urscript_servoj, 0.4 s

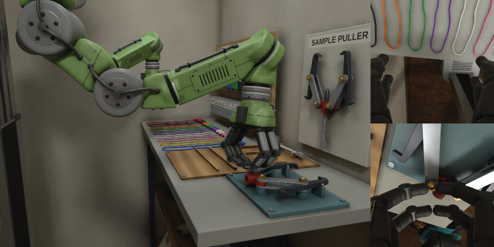R joints 13 2 32 78 99 165 155, 463 -306 47, -14 -6 -99, 43 -90 0, 8, tips 18 -12 130, 18 12 131, -18 8 129, -18 -8 129. L joints 27 -32 79 69 65 -154 129, 393 355 119, 0 0 -100, 0 -100 0, 126, tips 18 74 147, 18 -74 147, -18 -74 147, -18 74 147. Torso joints 788. Base. Camera 153 -828 259, 30 94 -18, 95 -31 -1
servoj([0.2211, 0.0310, 0.5596, 1.3564, 1.7313, 2.8739, 2.6987]) # right
rq_move(239) # right
set_thumb([0.018, -0.012, 0.130]) # right
set_index([0.018, 0.012, 0.131]) # right
set_middle([-0.018, 0.008, 0.129]) # right
set_ring([-0.018, -0.008, 0.129]) # right
servoj([0.4673, -0.5587, 1.3706, 1.1987, 1.1422, -2.6931, 2.2461]) # left
rq_move(0) # left
set_thumb([0.018, 0.074, 0.147]) # left
set_index([0.018, -0.074, 0.147]) # left
set_middle([-0.018, -0.074, 0.147]) # left
set_ring([-0.018, 0.074, 0.147]) # left
set_torso([0.788])
set_base([0.000, 0.000, 0.0000])

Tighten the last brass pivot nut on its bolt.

servoj([0.2013, -0.0225, 0.5749, 1.4060, 1.9271, 2.5827, 2.1013]) # right
rq_move(222) # right
set_thumb([0.018, -0.016, 0.130]) # right
set_index([0.018, 0.017, 0.131]) # right
set_middle([-0.018, 0.011, 0.129]) # right
set_ring([-0.018, -0.011, 0.129]) # right
servoj([0.4677, -0.5601, 1.3713, 1.1996, 1.1426, -2.6934, 2.2460]) # left
set_base([0.000, 0.000, 0.0001])
